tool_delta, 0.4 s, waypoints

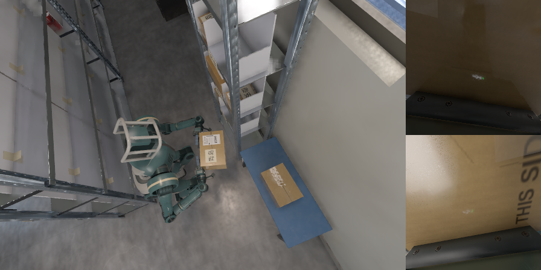R -292 1379 383, -17 0 99, -1 100 0, 80. L -298 1378 494, -6 0 -100, 1 -100 -1, 78. Base. Camera 1619, -17 91 38, 98 19 0

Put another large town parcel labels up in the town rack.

R498498510500495498500 L499503514500494502500 B500511500
